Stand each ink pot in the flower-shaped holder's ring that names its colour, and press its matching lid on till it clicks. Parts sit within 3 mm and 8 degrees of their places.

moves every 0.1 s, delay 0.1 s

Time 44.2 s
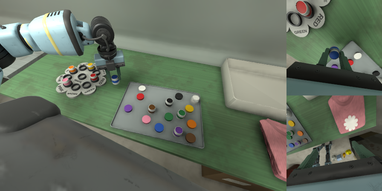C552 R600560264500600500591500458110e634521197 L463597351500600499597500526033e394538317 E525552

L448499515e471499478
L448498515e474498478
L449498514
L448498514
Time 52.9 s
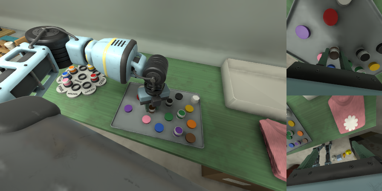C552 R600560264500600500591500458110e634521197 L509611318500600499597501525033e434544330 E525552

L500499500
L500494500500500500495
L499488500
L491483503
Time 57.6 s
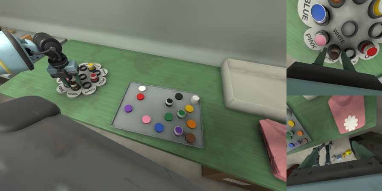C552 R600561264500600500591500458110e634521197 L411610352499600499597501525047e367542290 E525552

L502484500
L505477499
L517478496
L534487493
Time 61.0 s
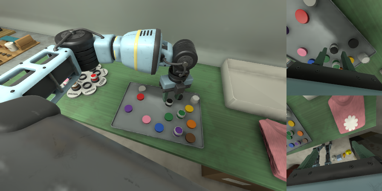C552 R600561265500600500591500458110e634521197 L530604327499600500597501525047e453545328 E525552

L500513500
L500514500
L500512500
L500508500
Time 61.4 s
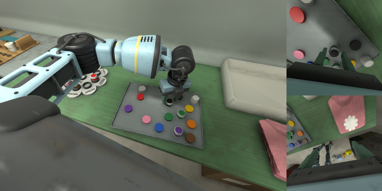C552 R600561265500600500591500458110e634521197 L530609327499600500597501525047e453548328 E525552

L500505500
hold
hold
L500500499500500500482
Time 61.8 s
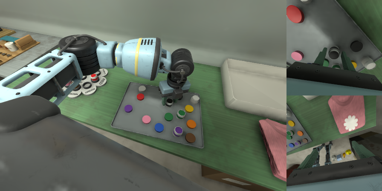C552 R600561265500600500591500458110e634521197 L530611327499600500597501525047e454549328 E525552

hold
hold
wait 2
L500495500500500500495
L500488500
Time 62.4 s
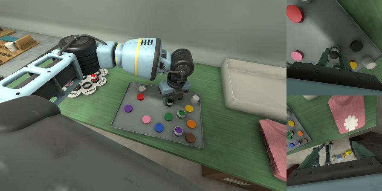C552 R600561265500600500591500458110e634521197 L530611327499600500597501525033e454549328 E525552

L499479501500499500500
L496473502500498500500
L485475509500496500500
L471482516499494500500
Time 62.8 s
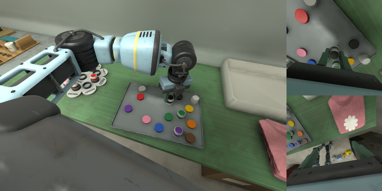C552 R600561265500600500591500458110e634521197 L529603328499600500596500527033e452545328 E525552

L460490522499491500500
L455496524500489500500e457495502
L453499525500489500500e457496500
L454499525500489500500e457498497
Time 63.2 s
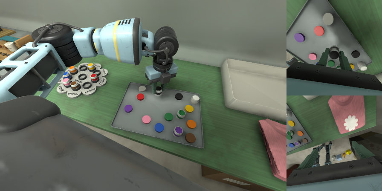C552 R600561265500600500591500458110e634521197 L516598334500600500593501537033e437542330 E525552

L453499525500489501500e460499495
L453498525500489501500e462498493
L453499525500489501500
L454498525500489500500
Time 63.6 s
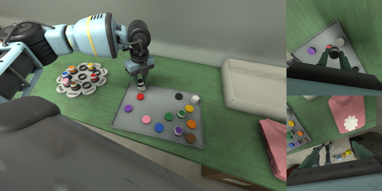C552 R600560264500600500591500458110e634521197 L493598346499600499585501553033e419541327 E525552

L453500525500489500500
L453499525500489500500
L453498525501489500500
L453498525501489500500
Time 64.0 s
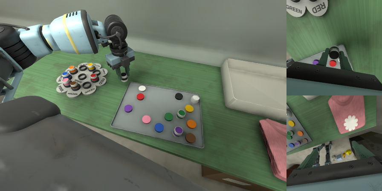C552 R600560264500600500591500458110e634521197 L473597356499600499575501566033e405542323 E525552

L453499525500489501500e478496488
L454499526500489501500
L455498526500489500500
L453499525500489500500
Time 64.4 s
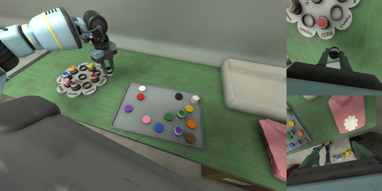C552 R600561265500600500591500458110e634521197 L453597367499600500563501578033e395541318 E525552

L453498525501489500500
L454498525501489500500
L454499525500489500500
L455499524500489501500
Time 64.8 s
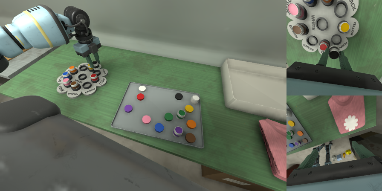C552 R600561265500600500591500458110e634521197 L433596378499600500549500587033e390541314 E525552

L457500523500489501500
L461501521501489500500
L469504517501491500500
L477506513500492501500
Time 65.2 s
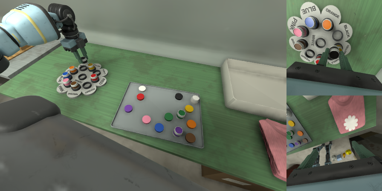C552 R600561265500600500591500458110e634521197 L416596386499600499536501593033e391542315 E525552

L486505508500495501500
L493502504500497500500
L497501502
hold
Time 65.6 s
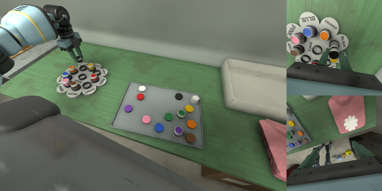C552 R600561265500600500591500458110e634521197 L407598391499600499526501596033e393542316 E525552

hold
hold
hold
L500505500
L500511499e499500500
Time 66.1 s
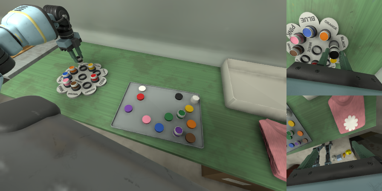C552 R600561265500600500591500458110e634521197 L407598392499600499526501597033e393543316 E525552

L500516499
L499518500
L500517500
L500514500
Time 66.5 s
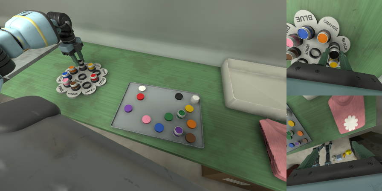C552 R600560264500600500591500458110e634521197 L406605391499600499526501597033e393543316 E525552

L500510500
L500508500
hold
L500502500
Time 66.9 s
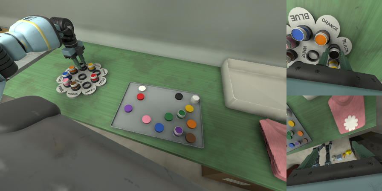C552 R600560264500600500591500458110e634521197 L406609391499600500526501597033e393545316 E525552

hold
hold
L500502500500500500514
hold
hold
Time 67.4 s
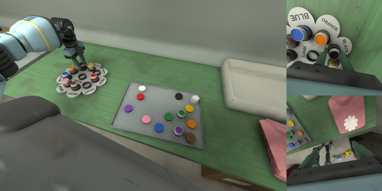C552 R600560264500600500591500458110e634521197 L406609391499600499526501597047e393545316 E525552

hold
L500497500
L500492500
L501484499
L504476497
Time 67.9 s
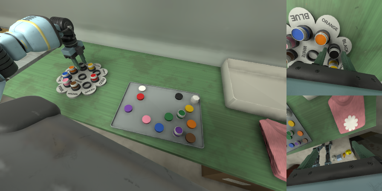C552 R600560264500600500591500458110e634521197 L406608391499600500526501597047e393545316 E525552

L514477491
L529486482
L540495476
L544499474
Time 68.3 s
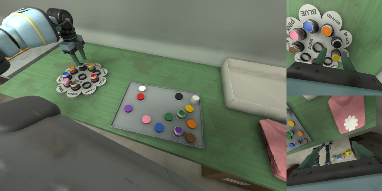C552 R600560264500600500591500458110e634521197 L413600387499600500526500597047e390542314 E525552

L546500472
L546501471
L546501472e505497504
L547500472
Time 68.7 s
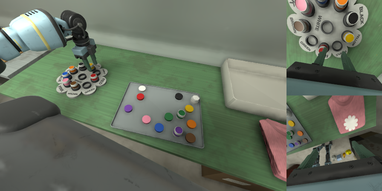C552 R600560264500600500591500458110e634521197 L432600376499600500526500597047e388543313 E525552

L547500472
L546500471
L545500472
L546500472
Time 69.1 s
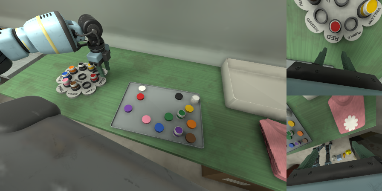C552 R600560264500600500591500458110e634521197 L452600364499600500526500597047e393542316 E525552

L546501472
L546501472e526498513
L546500472
L547499472
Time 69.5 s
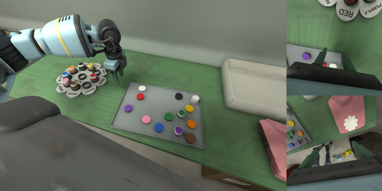C552 R600560264500600500591500458110e634521197 L470600353499600500526500597047e402542321 E525552

L546501472
L546500472
L546500471
L547500471
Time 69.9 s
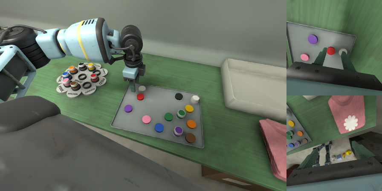C552 R600561264500600500591500458110e634521197 L492600340499600500526500597047e417543327 E525552

L546500472e544498506
L546500472
L545500473
L546500472
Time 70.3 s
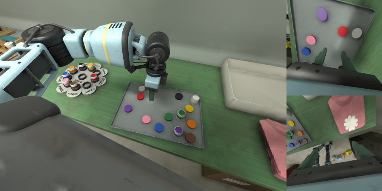C552 R600560264500600500591500458110e634521197 L512600328499600500526500597047e436543330 E525552

L544501473
L541502475
L534505479
L526507484
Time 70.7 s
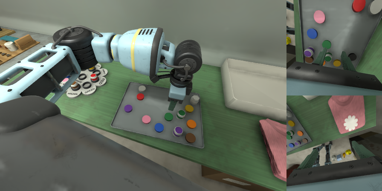C552 R600560264500600500591500458110e634521197 L531600317499600500526500597047e455544328 E525552

L518508489
L511505494
L505503497
hold
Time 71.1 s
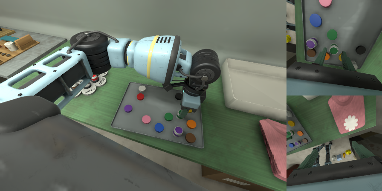C552 R600560264500600500591500458110e634521197 L540603312499600500526500597047e465545325 E525552

hold
hold
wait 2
L500504500
L500509500
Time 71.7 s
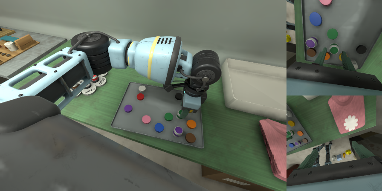C552 R600560264500600500591500458110e634521197 L540604312500600500526500597047e465546325 E525552

L500513500
L500514500
L500512500
L500508500
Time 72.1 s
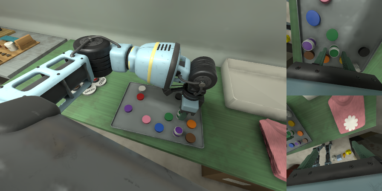C552 R600560264500600500591500458110e634521197 L540609312500600500526500597047e465548325 E525552

L500505500
L500503500
hold
hold
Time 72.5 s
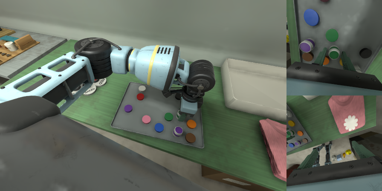C552 R600560264500600500591500458110e634521197 L540611312500600500526500597047e465550325 E525552

L500500500500500501482
hold
hold
hold
L500497500
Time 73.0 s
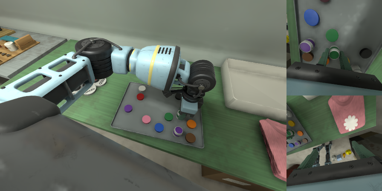C552 R600560264500600500591500458110e634521197 L540611312499600500526500597033e465550325 E525552

L500491500500500500494
L500482500
L499474500
L489473504500499500500
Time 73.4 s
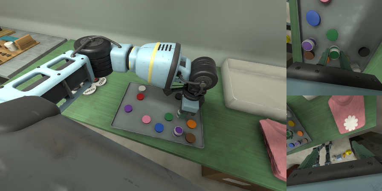C552 R600560264500600500591500458110e634521197 L540607312499600500526500597033e465548325 E525552

L473479511500498500500e471486509
L458487517500497500500e457490511
L450494519500497500500e450495509
L448498520500496500500e447498506
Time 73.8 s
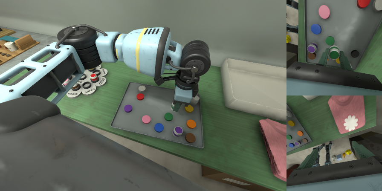C552 R600560264500600500591500458110e634521197 L530598316499600500524500597033e454542328 E525552

L448499521500496500500
L447499521500496501500
L447498521500496501500
L448498520500496500500
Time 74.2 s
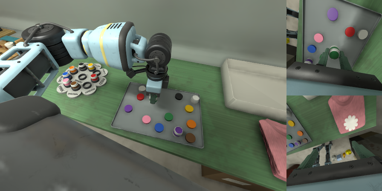C552 R600561265500600500591500458110e634521197 L507598324500600500518500598033e431542329 E525552

L448498520500496500500
L448499520500496501500
L447499521500496501500e452496482
L447499521500496500500e454496479
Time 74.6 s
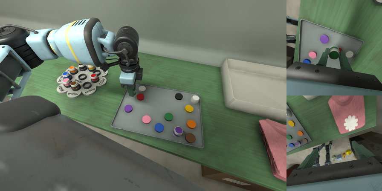C552 R600561265500600500591500458110e634521197 L485597333499600500512500599033e409543324 E525552

L447498520500496500500e458498477
L447498521500496500500e462499476
L448498521500496500500e466499476
L447498521500496501500e468499475
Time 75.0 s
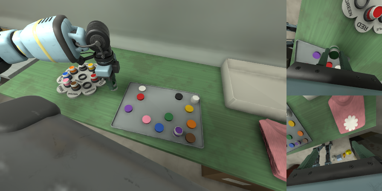C552 R600561265500600500591500458110e634521197 L462596341500600500506500600033e390541314 E525552

L447498520500496501500
L450499520500496500500
L454501518500496500500
L460502516500497500500
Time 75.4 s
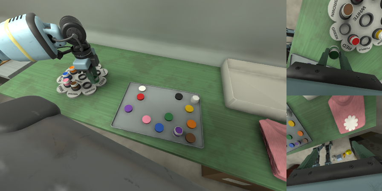C552 R600561265500600500591500458110e634521197 L442596349499600500501500600033e378541304 E525552

L469504512500497501500
L479505508
L487504505501498500500
L494502503
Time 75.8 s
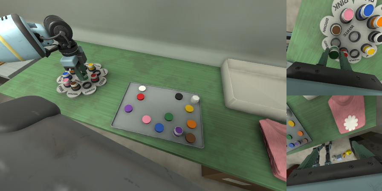C552 R600561264500600500591500458110e634521197 L426597355499600499496501600033e374542299 E525552

L498500501
hold
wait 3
L500506500
L500512500499500501500
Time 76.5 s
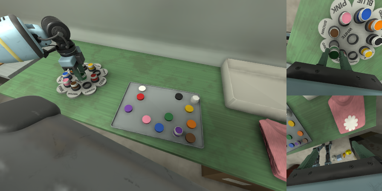C552 R600561264500600500591500458110e634521197 L424598355499600500495500600033e373542298 E525552

L499517499
L500519500500500500500
L500517500
L500514500
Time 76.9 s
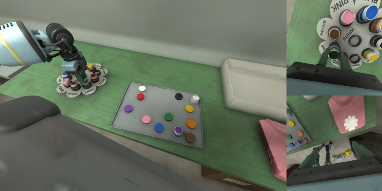C552 R600561264500600500591500458110e634521197 L424604355498600499495501600033e373543299 E525552

L500510500
L500508500
L500504500
hold
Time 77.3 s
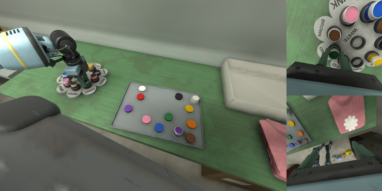C552 R600561265500600500591500458110e634521197 L424609355498600499495500600033e374544299 E525552

hold
L500502500500500500514
hold
hold
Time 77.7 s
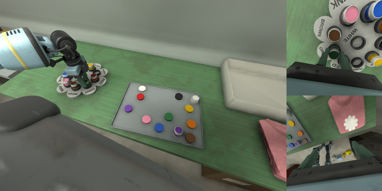C552 R600561265500600500591500458110e634521197 L424610355498600499495501600042e374544299 E525552

hold
L500496500
L500491500
L502484499
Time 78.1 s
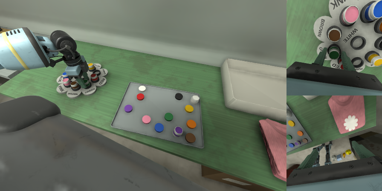C552 R600561264500600500591500458110e634521197 L424609355498600500495500600047e374544299 E525552

L506476496500501500500
L516478490500503500500
L530487482500505500500e505494507
L542496476499507500500e510497512
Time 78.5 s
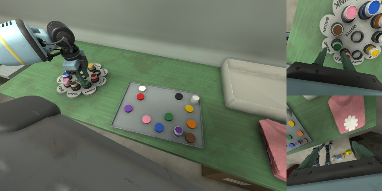C552 R600561265500600500591500458110e634521197 L429600352499600500498500600047e374543299 E525552

L547499473500509500500e516501517
L548501471500510500500e519501519
L548501471500509500500
L550500472499509500500
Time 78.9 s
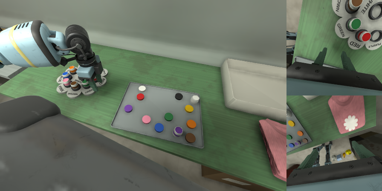C552 R600561265500600500591500458110e634521197 L449600341499600500511500599047e380542306 E525552

L549501472499510500500
L549500472500510499500
L548500471500510499500e539499524
L548500472500510500500
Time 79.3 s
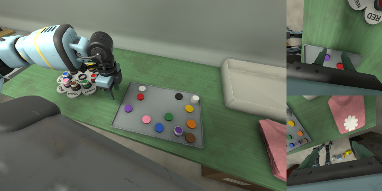C552 R600561265500600500591500458110e634521197 L470600329499600500525500597047e393543316 E525552

L549500472500510500500
L550500471499510499500
L548501471499510499500
L549500471500510500500e554499513
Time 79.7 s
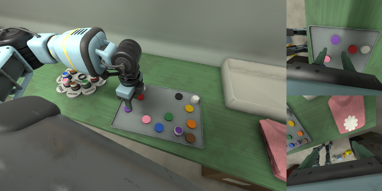C552 R600560264500600500591500458110e634521197 L491600317499600500539501592047e413543326 E525552

L549500472500509500500e556498509
L549500472500510500500e558499504
L548500472500510500500
L546500473500510499500
